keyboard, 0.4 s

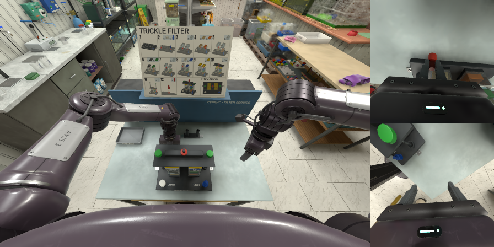R 260 481 230, 0 100 0, 58 0 81, 80. L -83 684 309, 0 95 -31, 100 0 -1, 15. Base. Head 0 52. Camera 724, 0 79 61, 100 0 0

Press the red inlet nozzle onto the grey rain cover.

L> d1 r23 w1 q1 x15
